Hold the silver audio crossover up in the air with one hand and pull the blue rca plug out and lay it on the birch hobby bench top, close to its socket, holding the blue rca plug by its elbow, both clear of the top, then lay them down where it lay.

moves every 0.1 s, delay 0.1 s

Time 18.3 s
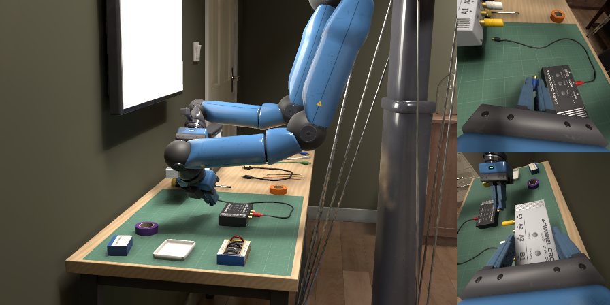C512 R469596665487563423401500516075e554555689 L492612622533567567590500455011e551555577

L501500505496496498500
L502500511493493496500
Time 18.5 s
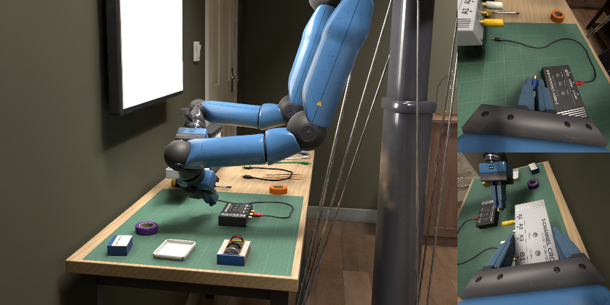C512 R469596665487563423401500516075e554555689 L492612622533567566590500456011e551555577

L503500516491491496500
L503501518490489496500
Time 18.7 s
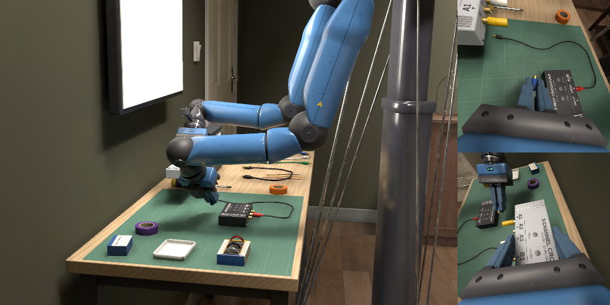C512 R469596665487563423401500516075e554555689 L492612625531570564592494462011e552555577

L503501518490488495500
L502500518490488495500
